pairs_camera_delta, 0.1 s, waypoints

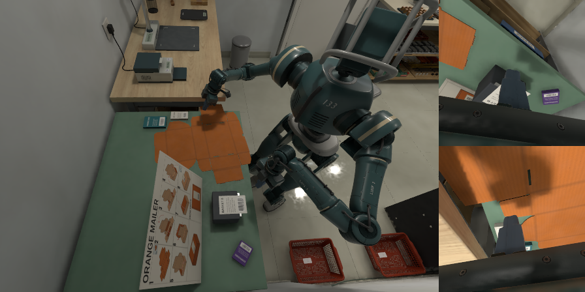R -81 -211 1092, -38 55 74, 21 83 -52, 0. L 166 162 825, -25 63 74, 48 74 -46, 0. Base. Camera 901, 5 -54 -84

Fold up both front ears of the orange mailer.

R: position x=-13 y=+33 z=-22 rotation rx=-0.2 ry=-2.2 rz=-2.8 | L: position x=+0 y=+0 z=+0 rotation rx=+0.3 ry=-0.4 rz=+0.3 grip=+1 | base forward=-8 left=-2 turn_left=-3.2
